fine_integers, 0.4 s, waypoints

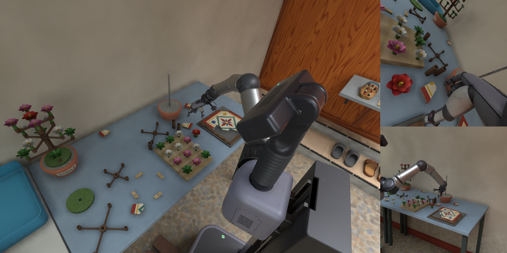R 485 -434 98, -1 0 -100, 90 43 -1, 48, tips 12 -2 105, 13 81 106, 5 36 63, -8 34 56. Base. Camera 98 372 867, 33 -64 -69, -86 -50 5
48480,-43422,9817,-16717,-26544,85,4839,1246,-239,10456,1276,8096,10571,528,3623,6266,-810,3414,5552,0,0,0

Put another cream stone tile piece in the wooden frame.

52834,-41382,6328,-19618,-24574,22,4794,1242,-228,10459,1281,8091,10573,530,3610,6223,-809,3414,5562,0,2,0
